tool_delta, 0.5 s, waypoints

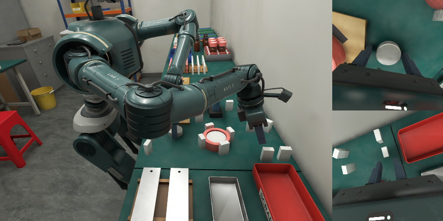R 262 407 470, 33 94 -9, -22 -1 -98, 30. L -1 494 645, 0 100 -2, -9 -2 -100, 78. Base. Camera 513, -4 52 85, 100 8 0

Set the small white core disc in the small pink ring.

R500500500 L500500500500500500469 B500500500
